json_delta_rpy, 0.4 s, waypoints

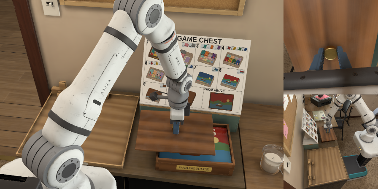R 470 -280 134, 2 -1 -100, 100 5 2, 29. Base. Camera -395 -282 1007, 76 12 -64, 15 -99 0

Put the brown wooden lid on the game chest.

{"arm": {"position": {"x": 4.1, "y": -73.8, "z": -13.8}, "rotation": {"roll": -0.5, "pitch": -0.3, "yaw": 0.1}, "grip": 0.00}, "base": {"forward": 0.0, "left": 0.1, "turn_left": 0.0}}
